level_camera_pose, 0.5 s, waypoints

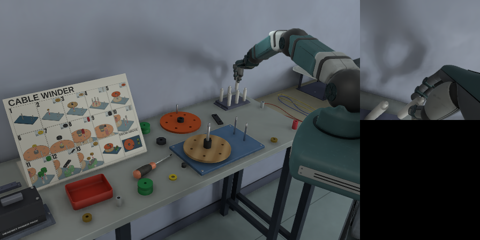R 316 672 1625, -3 98 21, -15 -21 97, 8, tips 15 34 124, 23 58 126, 6 58 125. Base. Camera 787, 2 49 87, 100 -3 0
R579668656497598521485479597008t500500500i500500500m500500500 B500500500

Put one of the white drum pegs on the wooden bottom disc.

R569655636497598521485479597000t501520493i498490496m500491496
